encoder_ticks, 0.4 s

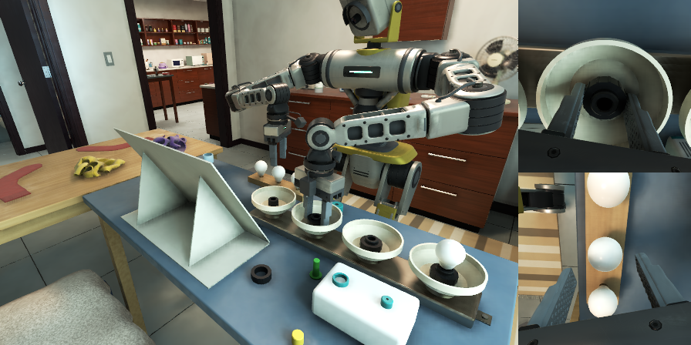R joints 60 47 -69 129 -106 102 -30, 325 -155 110, -1 0 -100, 96 29 -1, 65. L joints 82 26 -95 84 -97 80 -130, 487 103 67, 0 0 -100, 15 99 0, 42. Torso joints 415. Base. Camera 999 422 450, -65 -65 -40, -69 72 -4
2735,2578,1266,3513,842,3203,1705,65,2976,2345,962,3003,948,2959,568,42,415,0,0,2048

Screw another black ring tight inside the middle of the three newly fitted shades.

2733,2578,1264,3512,839,3201,1704,65,2986,2343,944,3002,959,2946,237,36,417,0,0,2048
